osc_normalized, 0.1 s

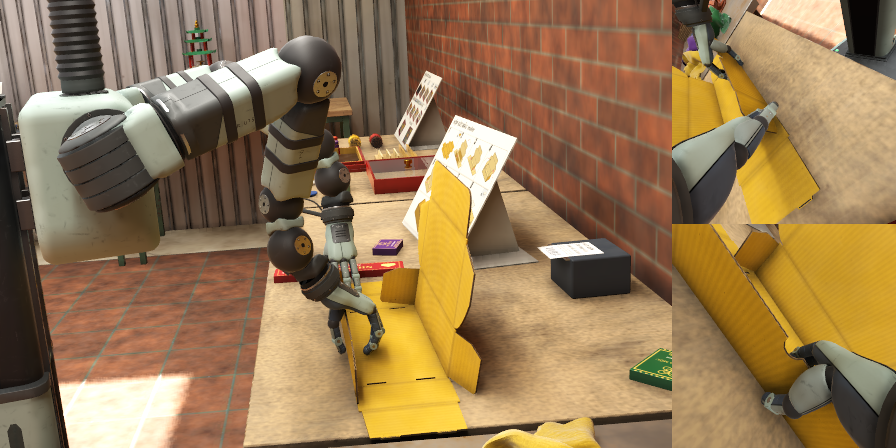R 411 -85 15, -2 1 -100, 100 -9 -2, 31, tips 13 17 104, 18 66 106, 3 56 105, -10 52 102. L 472 209 25, 6 27 -96, 14 95 28, 24, tips 47 -87 63, 25 -119 82, 4 -129 85, -15 -122 82. Base. Camera 56 -1273 537, 26 93 -25, 95 -29 -7

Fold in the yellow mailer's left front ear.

[-0.002, 0.002, 0.001, 0.000, 0.000, 0.000, 0.60, 0.000, 0.000, 0.000, 0.000, 0.000, 0.000, 0.000, 0.000, 0.000, 0.000, 0.000, 0.000, 0.061, -0.064, -0.001, 0.018, 0.030, -0.089, 0.38, 0.000, 0.000, 0.000, 0.000, 0.000, 0.000, 0.000, 0.000, 0.000, 0.000, 0.000, 0.000, 0.000, 0.000, 0.000]
